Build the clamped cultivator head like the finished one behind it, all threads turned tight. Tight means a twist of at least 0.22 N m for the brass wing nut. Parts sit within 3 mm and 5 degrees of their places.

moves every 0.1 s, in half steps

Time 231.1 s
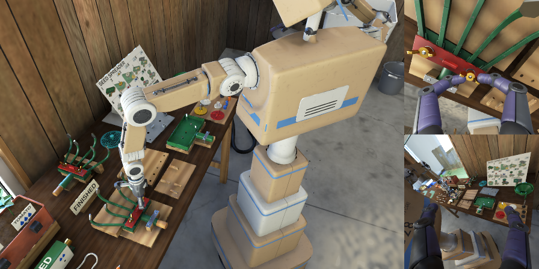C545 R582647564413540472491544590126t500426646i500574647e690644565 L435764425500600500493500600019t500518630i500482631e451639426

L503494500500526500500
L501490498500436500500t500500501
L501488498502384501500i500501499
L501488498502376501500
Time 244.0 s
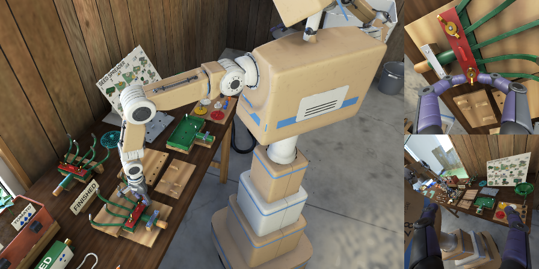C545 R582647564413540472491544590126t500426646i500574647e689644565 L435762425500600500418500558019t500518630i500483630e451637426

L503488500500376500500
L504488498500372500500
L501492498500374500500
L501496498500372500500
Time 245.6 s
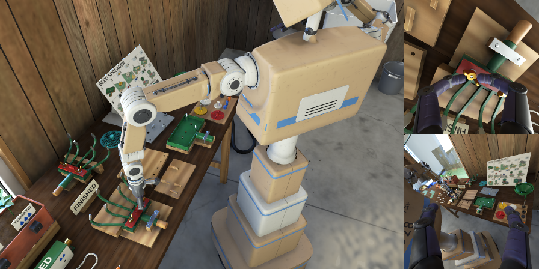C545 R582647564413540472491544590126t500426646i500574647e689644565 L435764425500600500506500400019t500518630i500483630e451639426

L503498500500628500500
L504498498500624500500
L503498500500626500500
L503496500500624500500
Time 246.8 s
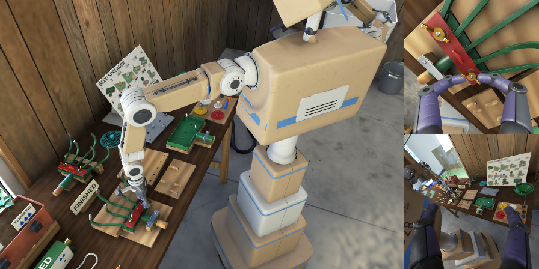C545 R582647564413540472491544590126t500426646i500574647e689644565 L435764425500600500451500587019t500518630i500482631e451639426

L503496500500626500500
L503496500500610500500
L503494500500526500500
L501490498500436500500
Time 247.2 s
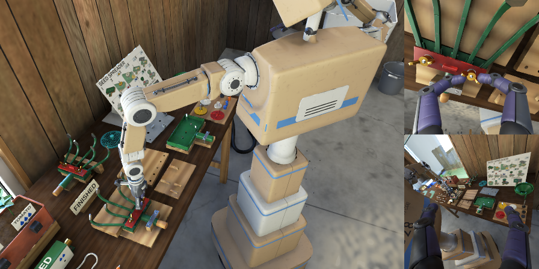C545 R582647564413540472491544590126t500426646i500574647e689644565 L435764425500600500493500600019t500518630i500482631e451639426

L501488498500384500500
L501488498502374501500
L503488500502376501500
L504488498500374500500
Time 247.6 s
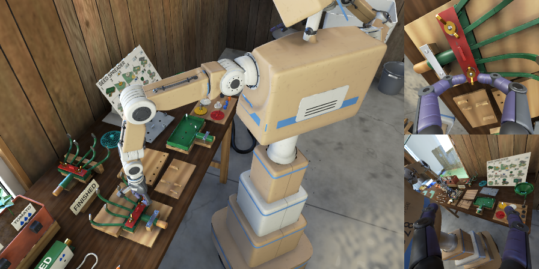C545 R582648564413540472491544590126t500426646i500574647e689644565 L435762425500600501419499558019t500518630i500483630e451637426

L504488498500374500500
L501490498500372500500
L501492498500372500500
L501494498500374500500
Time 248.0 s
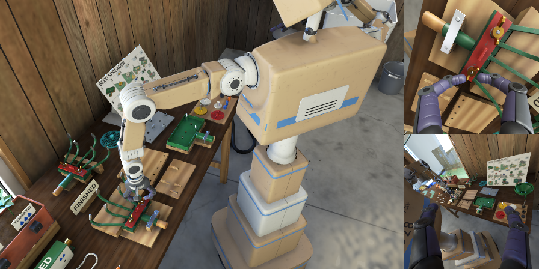C545 R582648564413540472491544590126t500426646i500574647e689644565 L435760425500600500404500472019t500518630i500483630e451636426

L503496500500374500500
L503498500500376500500
L504498498500376500500
L501498498500374500500
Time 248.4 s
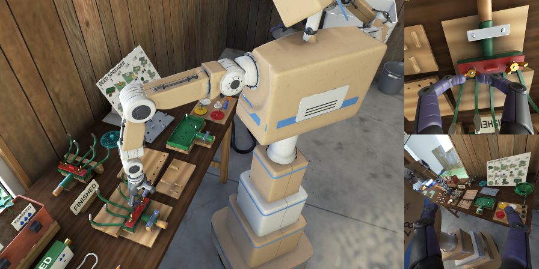C545 R582648564413540472491544590126t500426646i500574647e689644565 L435761425500600500462500408019t500518630i500483630e451636426

L501500498500374500500
L503506500500374500500
L503510500500372500500
L503512500500390500500
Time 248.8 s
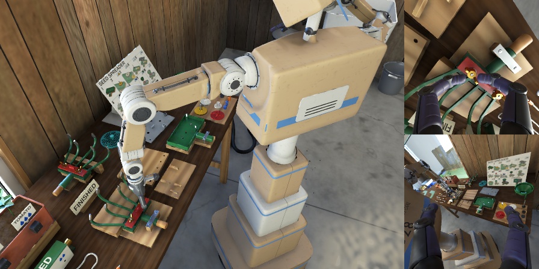C545 R582648564413540472491544590126t500426646i500574647e689644565 L435762425501600500547500412019t500518630i500483630e451637426

L504510498500474500500
L501506498499562502500
L503500500500614500500
L503498500500626500500
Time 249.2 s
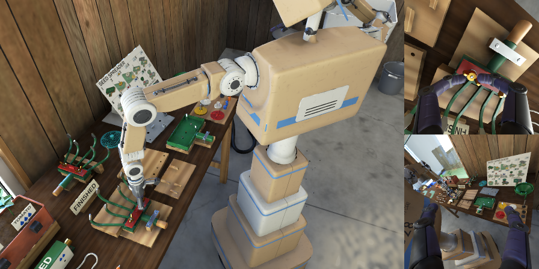C545 R582647564413540472491544590126t500426646i500574647e689644565 L435764425500600499506499400019t500518630i500483630e451639426

L503498500502624501500
L503498500500624500500
L503496500500622500500
L503496500500626500500
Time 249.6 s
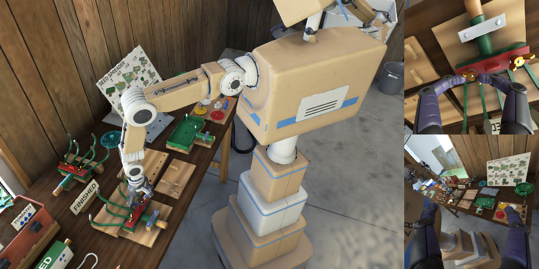C545 R582648564413540472491544590126t500426646i500574647e689644565 L435764425500600500427500432019t500518630i500483630e451639426

L501498498500626500500
L501498498500626500500
L503496500500624500500
L503496500500624500500
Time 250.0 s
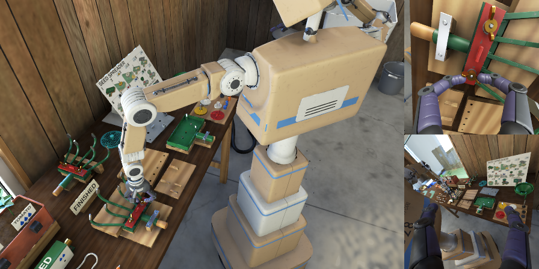C545 R582648564413540472491544590126t500426646i500574647e689644565 L435764425500600500401500514019t500518630i500482631e451639426

L503498500500624500500
L503498500500624500500
L503496500500626500500
L503496500500624500500
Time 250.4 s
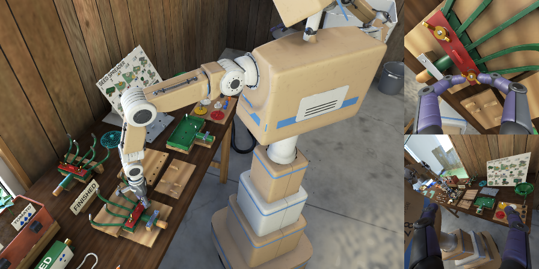C545 R582647564413540472491544590126t500426646i500574647e689644565 L435764425500600500448500586019t500518630i500482631e451639426

L503496500500626500500
L503498500500616500500
L501496498500578500500
hold
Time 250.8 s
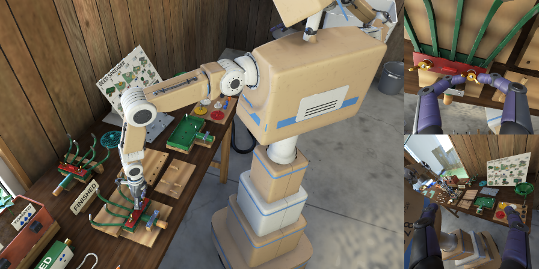C545 R582648564413540472491544590126t500426646i500574647e689644565 L435764425500600500512500599019t500518630i500482631e451639426

hold
Li500501500
L504498498500500500500
L504498498500504500500
L503496500500500500500t500500499
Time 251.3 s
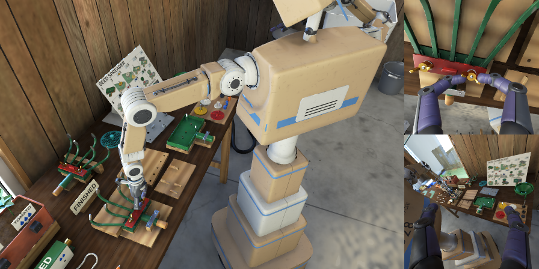C545 R582648564413540472491544590126t500426646i500574647e689644565 L435764425500600500514500599019t500518630i500482631e451639426

L503492500500456500500
L503490500502406501500
L502488497502380501500
L502488497500374500500t500500501
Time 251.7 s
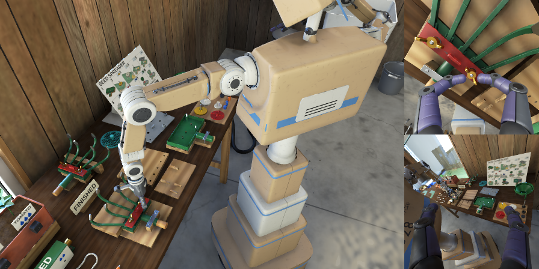C545 R582647564413540472491544590126t500426646i500574647e689644565 L435763425500600501452500588018t500518629i500483631e451638426

L501488498500376500500
L503488500500372500500
L503490500500376500500
L503490500500374500500
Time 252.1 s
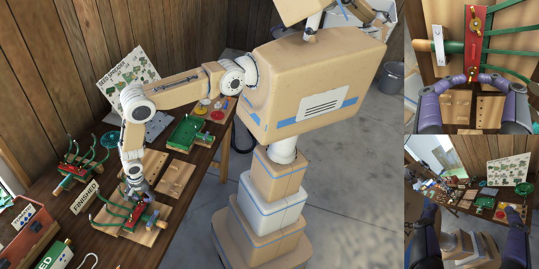C545 R582648564413540472491544590126t500426646i500574647e689644565 L435761425500600500401500516018t500518630i500483631e451636426

L503492500500372500500
L501494498500376500500
L501496498500374500500
L501496498500374500500
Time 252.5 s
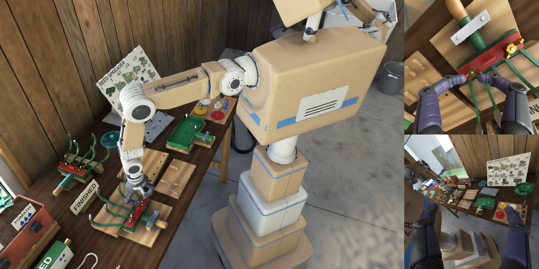C545 R582648564413540472491544590126t500426646i500574647e689644565 L435761425500600500426500433018t500518630i500483631e451636426

L504498498500374500500
L504498498500374500500
L503502500500372500500
L501506498500376500500
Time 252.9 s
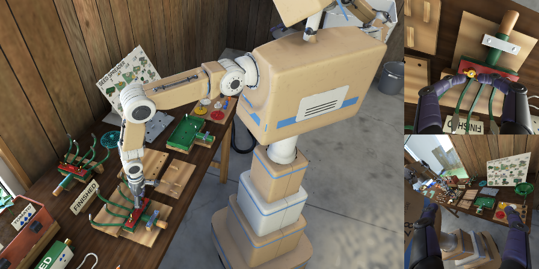C545 R582647564413540472491544590126t500426646i500574647e689644565 L435761425500600500505500400018t500518630i500483631e451636426

L501510498500376500500
L503512500500390500500
L504510501500472500500
L503506500500564500500
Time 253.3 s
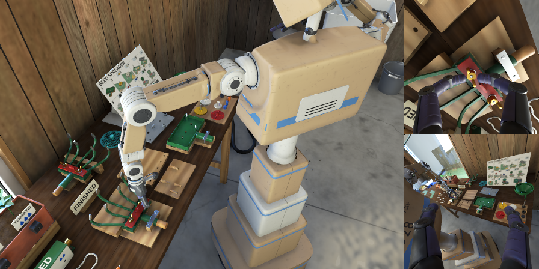C545 R582647564413540472491544590126t500426646i500574647e689644565 L435764425501600500548500412018t500518630i500483631e451639426

L503502500500614500500
L503498500500626500500
L502496497500626500500
L502496497500626500500
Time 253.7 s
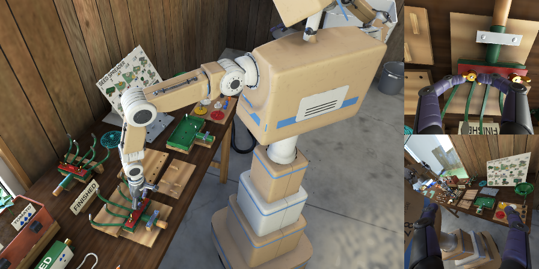C545 R582648564413540472491544590126t500426646i500574647e689644565 L435764425500600500463500407019t500518630i500482631e451639426

L501496498502628501500
L503496500502628501500
L503496500500626500500i500500499
L503496500500626500500t500500499
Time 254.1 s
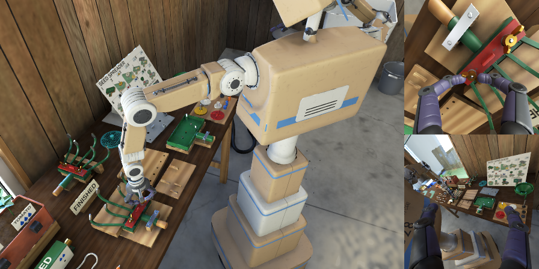C545 R582647564413540472491544590126t500426646i500574647e689644565 L435764425500600500404500471019t500518630i500482631e451639426

L503498500500626500500
L503498500500628500500
L503496500500624500500
L503496500500624500500t500499500
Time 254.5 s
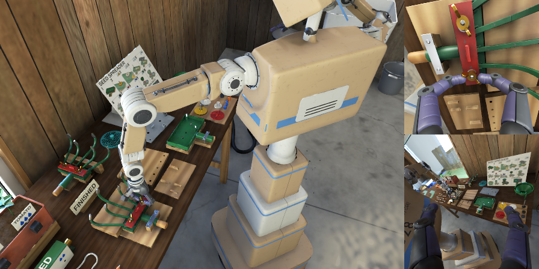C545 R582647564413540472491544590126t500426646i500574647e689644565 L435764425500600500418500557020t500519630i500482630e451640426

L503496500502626501500
L503496500502626501500i500501500
L504496498500628500500
L504496498500610500500
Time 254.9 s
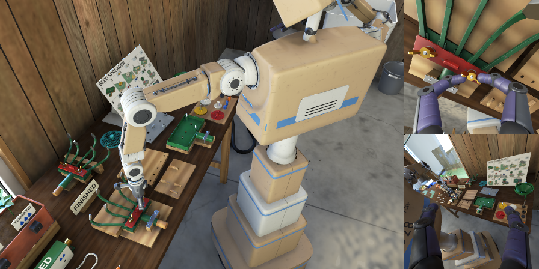C545 R582647564413540472491544590126t500426646i500574647e690644565 L435764425500600500492500600019t500518630i500482630e451639426

L504494498500528500500i500501500
L503490500500438500500
L503488500500386500500
L501488498500374500500
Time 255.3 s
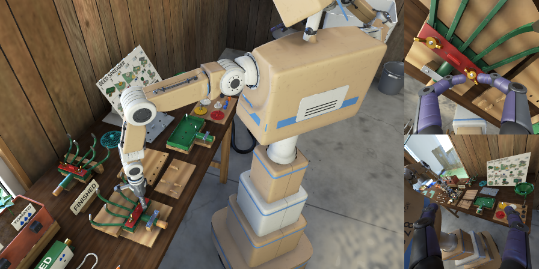C545 R582648564413540472491544590126t500426646i500574647e690644565 L435763425500600500451500587018t500518630i500483630e451638426

L501488498499372502500
L501488498499376502500
L501488498500374500500
L503490500502374501500
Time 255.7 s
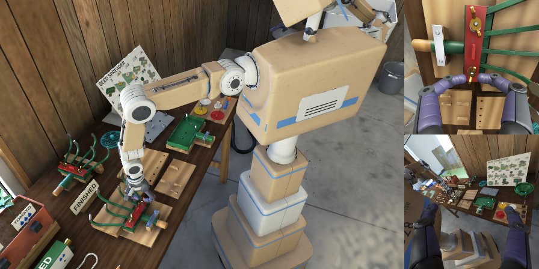C545 R582648564413540472491544590126t500426646i500574647e689644565 L435761425500600500401500516018t500518630i500483630e451636426

L503492500500372500500
L501494498500376500500
L501496498500374500500
L501496498500374500500
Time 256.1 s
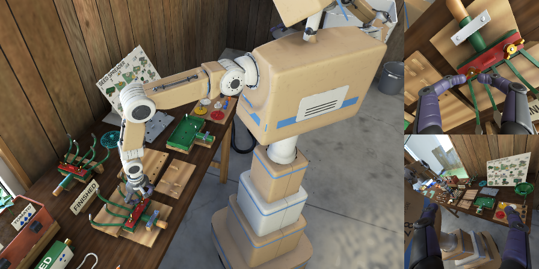C545 R582648564413540472491544590126t500426646i500574647e689644565 L435761425500600500425500433018t500518630i500483630e451636426

L503496500500376500500
L503498500499374502500
L503502500500376500500
L503506500502374501500
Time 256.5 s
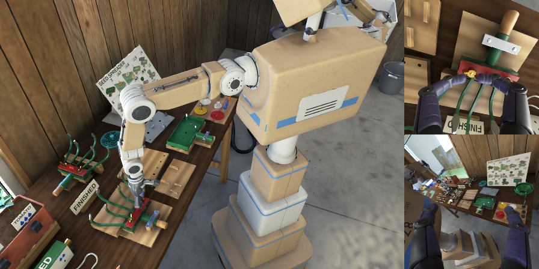C545 R582648564413540472491544590126t500426646i500574647e689644565 L435761425500600500506500400018t500518630i500483630e451636426

L501510498500376500500
L504512498500392500500
L503510500500472500500
L502506497500564500500
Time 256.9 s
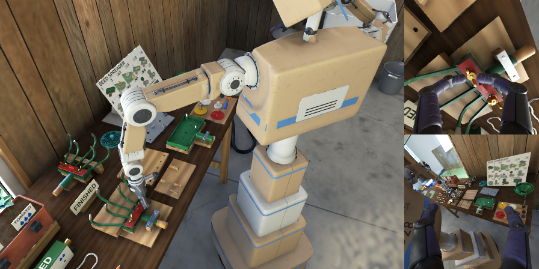C545 R582647564413540472491544590126t500426646i500574647e689644565 L435764425500600500548500413018t500518630i500483630e451639426

L503502500500614500500
L503498500500626500500
L503496500500624500500
L503496500500624500500
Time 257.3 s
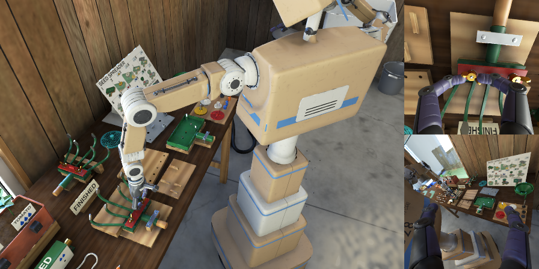C545 R582647564413540472491544590126t500426646i500574647e689644565 L435764425500600500464500407018t500518630i500483631e451640426

L503496500500626500500
L503496500500626500500
L503496500502628501500
L503496500502626501500
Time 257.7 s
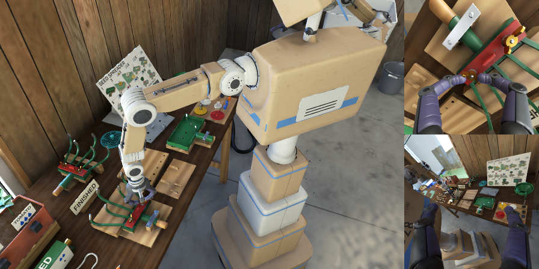C545 R582647564413540472491544590126t500426646i500574647e689644565 L435764425500600500405500470019t500518630i500483631e451639426

L501496498500624500500
L503498500500624500500i500499500
L503498500500628500500
L504496498500628500500
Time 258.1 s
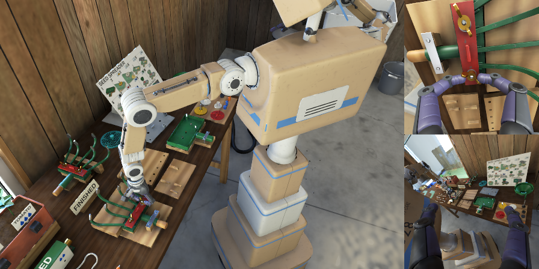C545 R582648564413540472491544590126t500426646i500574647e689644565 L435764425500600500416500555020t500518630i500482631e451640426

L504496498500626500500
L503496500500626500500i500501500
L503496500500624500500
L503496500500618500500
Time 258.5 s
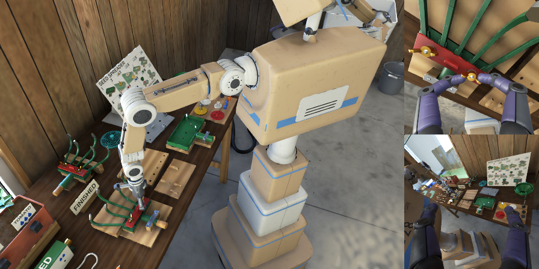C545 R582647564413540472491544590126t500426646i500574647e690644565 L435764425500600500489500599020t500519630i500482631e451639426

L504498498500578500500
L503496500500468500500
Li500502499
hold
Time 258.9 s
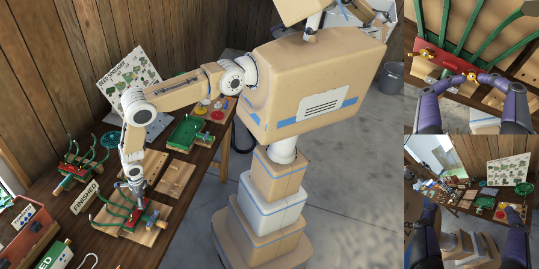C545 R582648564413540472491544590126t500426646i500574647e690644565 L435764425501600500485500599018t500518630i500483631e451639426

Li500500499
Li500499500
L501498498500506500500
L501498498500520500500
L501498498500534500500
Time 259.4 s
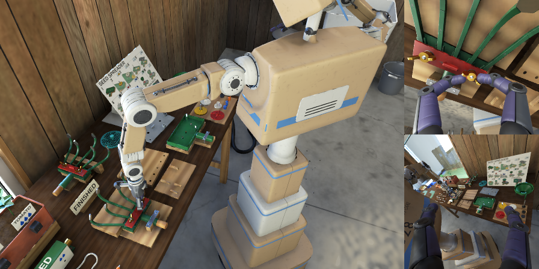C545 R582648564413540472491544590126t500426646i500574647e689644565 L435764425501600500494500600019t500518630i500482630e451640426

L503498500502540501500
L503498500502540501500
L504496498500538500500i500501500
L504496498500540500500
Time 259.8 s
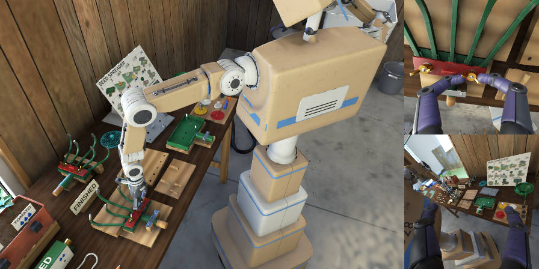C545 R582648564413540472491544590126t500426646i500574647e689644565 L435764425501600500521500598020t500518630i500482631e451640426

L503498500500486500500
hold
hold
L501496498
hold
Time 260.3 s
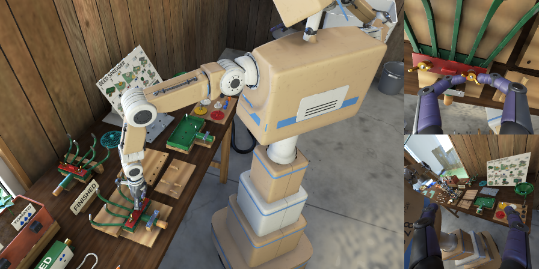C545 R582648564413540472491544590126t500426646i500574647e690644565 L435764425501600500511500599019t500518630i500482630e451640426

L501494498500496500500t500512501i500488500
L501494498502486501500t500517505i500476513
L503482500502476501500t500520513i500476516
L504462498500468500500t500518514i500481514
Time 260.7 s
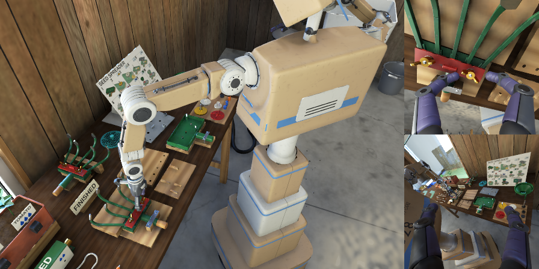C545 R582648565413540472491544590126t500426646i500574647e689644565 L435762425500600500500500600057t500537639i500463643e451638426

L505438496500470500500t500511510i500484508
L506406499500480500500i500496502
L518398506498492506500
L539412511494498518500
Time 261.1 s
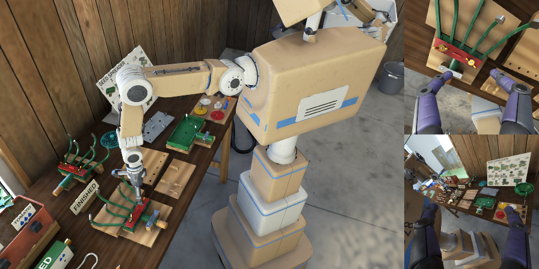C545 R582647564413540472491544590126t500426646i500574647e689644565 L437745425497600499487501599073t500544646i500455647e451621428

L556432518492500529500
L566440521490500535500
L567446519488500533500
L564452517489500532500
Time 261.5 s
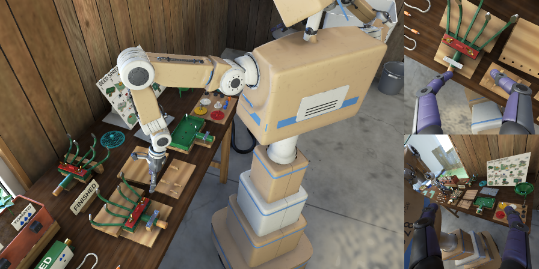C545 R582648564413540472491544590126t500426646i500574647e689644565 L449732430473596491486505599073t500544646i500455647e453610431

L554460517490502527500
L542470513492502521500
L527480507495500514500
L514490501
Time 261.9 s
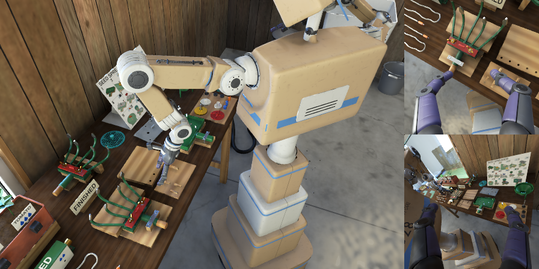C545 R582648564413540472491544590126t500426646i500574647e689644565 L456727432461591487486508599073t500544646i500455647e452612430

L506496499500500503500
hold
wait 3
L502498497
L504500495
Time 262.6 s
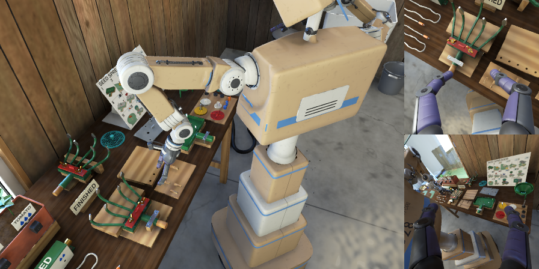C545 R582648564413540472491544590126t500426646i500574647e689644565 L456727432460591487486508599073t500544646i500455647e452613430

hold
hold
hold
hold
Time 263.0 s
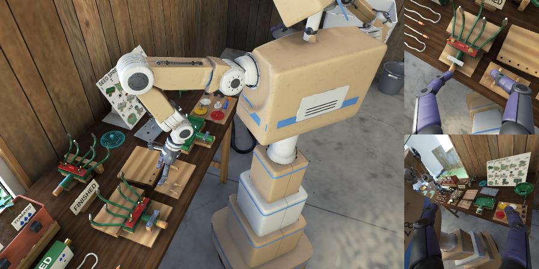C545 R582648564413540472491544590126t500426646i500574647e689644565 L456727432460591487486508599073t500544646i500455647e452613430

hold
hold
hold
hold
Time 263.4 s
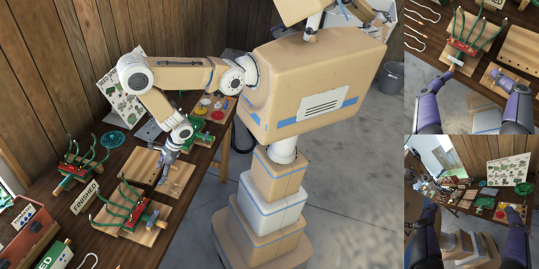C545 R582648564413540472491544590126t500426646i500574647e689644565 L456727432460591487486508599073t500544646i500455647e452613430

hold
hold
hold
hold
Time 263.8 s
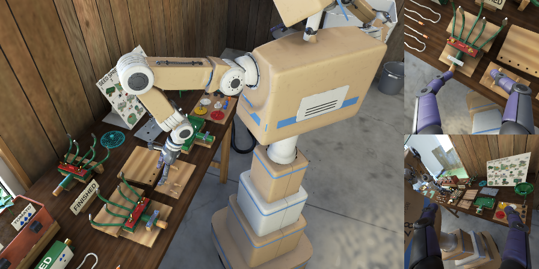C545 R582648564413540472491544590126t500426646i500574647e689644565 L456727432460591487486508599073t500544646i500455647e452613430

done
